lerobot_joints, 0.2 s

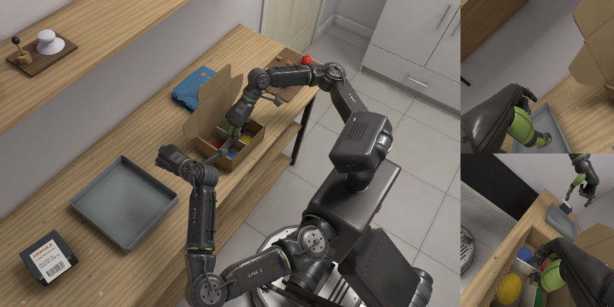R joints 96 36 -82 93 114 -67 -33, 474 -50 883, 2 3 -100, 5 100 3, 23, tips 15 28 124, 23 66 126, 7 66 125, -10 40 66, -21 39 59. L joints 110 67 -84 117 63 -65 51, 528 255 998, 41 -5 -91, -90 11 -42, 49, tips 15 -3 124, 15 -90 125, 6 -43 74, -10 -40 66, -22 -39 60. Torso joints 232. Base. Camera -9 693 2015, 33 -47 -82, -80 -61 3
{"right_j1.pos": 95.7, "right_j2.pos": 36.5, "right_j3.pos": -82.2, "right_j4.pos": 92.5, "right_j5.pos": 114.5, "right_j6.pos": -67.1, "right_j7.pos": -32.7, "right_grip.pos": 24, "right_thumb_x.pos": 14.8, "right_thumb_y.pos": 28.1, "right_thumb_z.pos": 124.4, "right_index_x.pos": 23.2, "right_index_y.pos": 66.2, "right_index_z.pos": 125.7, "right_middle_x.pos": 6.6, "right_middle_y.pos": 65.7, "right_middle_z.pos": 124.9, "right_ring_x.pos": -9.8, "right_ring_y.pos": 40.2, "right_ring_z.pos": 65.6, "right_little_x.pos": -21.0, "right_little_y.pos": 39.4, "right_little_z.pos": 59.3, "left_j1.pos": 109.5, "left_j2.pos": 66.7, "left_j3.pos": -83.9, "left_j4.pos": 117.4, "left_j5.pos": 62.8, "left_j6.pos": -64.6, "left_j7.pos": 50.6, "left_grip.pos": 51, "left_thumb_x.pos": 15.0, "left_thumb_y.pos": -3.3, "left_thumb_z.pos": 124.2, "left_index_x.pos": 15.4, "left_index_y.pos": -90.4, "left_index_z.pos": 125.2, "left_middle_x.pos": 6.3, "left_middle_y.pos": -43.3, "left_middle_z.pos": 73.9, "left_ring_x.pos": -10.1, "left_ring_y.pos": -40.0, "left_ring_z.pos": 65.8, "left_little_x.pos": -21.5, "left_little_y.pos": -39.4, "left_little_z.pos": 59.8, "t1.pos": 232.0, "forward.pos": 0.0, "left.pos": 0.0, "turn_left.pos": 0.0}

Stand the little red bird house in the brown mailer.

{"right_j1.pos": 98.3, "right_j2.pos": 42.4, "right_j3.pos": -81.1, "right_j4.pos": 96.3, "right_j5.pos": 113.2, "right_j6.pos": -67.0, "right_j7.pos": -26.2, "right_grip.pos": 24, "right_thumb_x.pos": 14.9, "right_thumb_y.pos": 27.7, "right_thumb_z.pos": 124.3, "right_index_x.pos": 23.2, "right_index_y.pos": 66.5, "right_index_z.pos": 125.7, "right_middle_x.pos": 6.5, "right_middle_y.pos": 66.0, "right_middle_z.pos": 124.9, "right_ring_x.pos": -9.9, "right_ring_y.pos": 40.0, "right_ring_z.pos": 65.8, "right_little_x.pos": -21.5, "right_little_y.pos": 39.3, "right_little_z.pos": 59.0, "left_j1.pos": 109.5, "left_j2.pos": 66.7, "left_j3.pos": -83.9, "left_j4.pos": 117.4, "left_j5.pos": 62.8, "left_j6.pos": -64.7, "left_j7.pos": 50.7, "left_grip.pos": 51, "left_thumb_x.pos": 15.1, "left_thumb_y.pos": -3.3, "left_thumb_z.pos": 124.2, "left_index_x.pos": 15.3, "left_index_y.pos": -90.1, "left_index_z.pos": 125.9, "left_middle_x.pos": 6.3, "left_middle_y.pos": -43.6, "left_middle_z.pos": 73.6, "left_ring_x.pos": -10.1, "left_ring_y.pos": -40.0, "left_ring_z.pos": 65.8, "left_little_x.pos": -21.1, "left_little_y.pos": -39.5, "left_little_z.pos": 59.2, "t1.pos": 232.0, "forward.pos": 0.1, "left.pos": -0.1, "turn_left.pos": 0.0}
